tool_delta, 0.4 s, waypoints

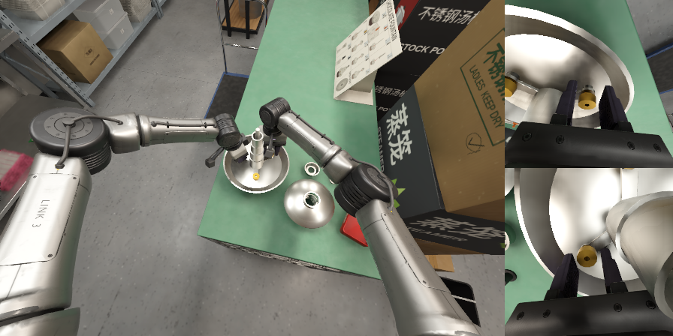R 69 625 373, 0 98 -19, -100 0 -1, 34. L -50 624 356, 16 98 10, -51 0 86, 34. Base. Camera 716, 0 90 43, 100 0 0

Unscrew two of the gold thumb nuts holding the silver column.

R501495500490500550500 L499506501510500550500 B500500500
